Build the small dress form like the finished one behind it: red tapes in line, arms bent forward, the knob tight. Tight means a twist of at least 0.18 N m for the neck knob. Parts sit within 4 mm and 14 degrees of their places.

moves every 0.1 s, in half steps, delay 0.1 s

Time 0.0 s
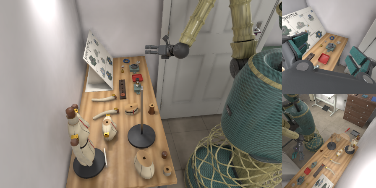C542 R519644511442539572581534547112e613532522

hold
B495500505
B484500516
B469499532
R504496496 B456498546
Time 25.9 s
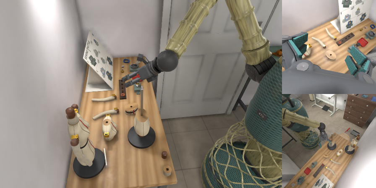C542 R488642432436567538562516577112e593541488

R497604520512490499500e455530481
R497604518510490499500e454534476
R497602516510490499500e452536476
R499602514510490497500e450542474
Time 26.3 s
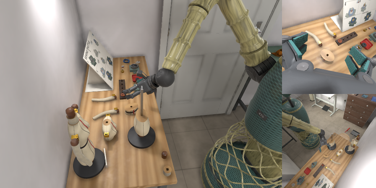C542 R487664437434564539556509582112e584548483

R497598512510490497500e450544474
R497582508508492499500e457538479
R499560508506494500500e467530483
R502530504504496500500e483516493
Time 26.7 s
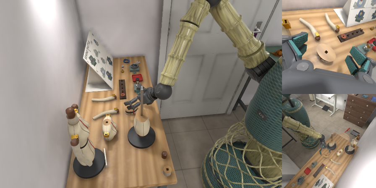C542 R486685440432562539551501586112e574556478

R502510500
hold
hold
hold
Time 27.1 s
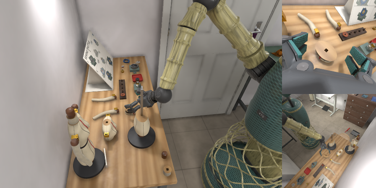C542 R487689440431562539549500587112e571559477

hold
hold
R500496500
hold
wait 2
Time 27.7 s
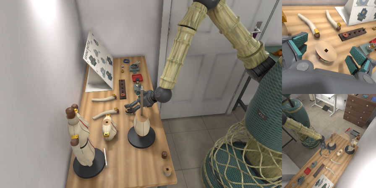C542 R486689440431562539549500587112e571558477

R494518502
R488534503
R488542503
R492538503e476528494
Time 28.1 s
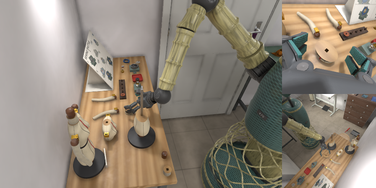C542 R485692441432562539549500587112e569561476

R498532502e480526497
R500526500e484520497
R500516500
hold
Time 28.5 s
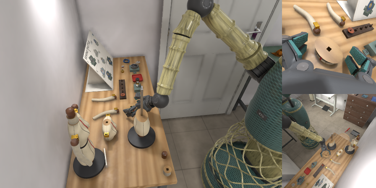C542 R484700441432562539549500587112e565566474

R502500500
R502500500500500500460
R500500500500500500460
R500500500500500500460
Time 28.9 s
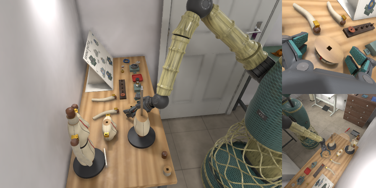C542 R484700441431562539549500587109e564566474

R500498500500500500476
hold
hold
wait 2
R504468496498500496500
